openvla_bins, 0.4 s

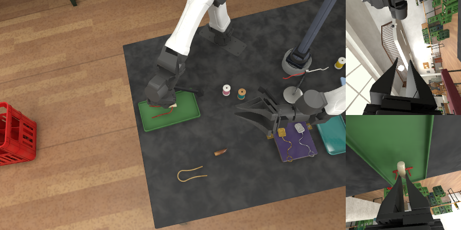R -23 -36 1184, -30 49 82, 19 87 -45, 11. L 200 -15 961, -98 10 -16, -1 83 55, 25. Camera 1128, -11 -36 -93

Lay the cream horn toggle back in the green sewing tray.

130 135 147 133 128 128 26 128 128 128 128 128 128 85
